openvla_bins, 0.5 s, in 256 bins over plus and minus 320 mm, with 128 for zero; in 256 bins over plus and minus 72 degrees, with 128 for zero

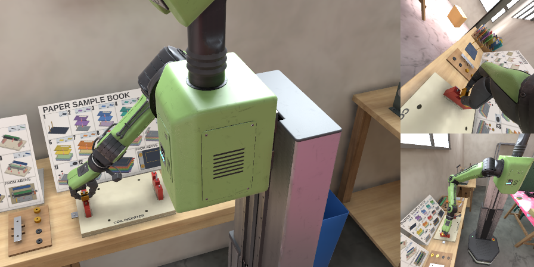R -361 194 1387, -7 63 77, -95 19 -24, 6, tips 16 32 124, 16 60 125, 7 45 63, -10 42 56. Base. Camera 1052, -1 -81 -58

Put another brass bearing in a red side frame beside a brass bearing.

128 130 129 123 128 130 0 128 128 128 128 128 128 128 128 128 128 128 128 128 128 128
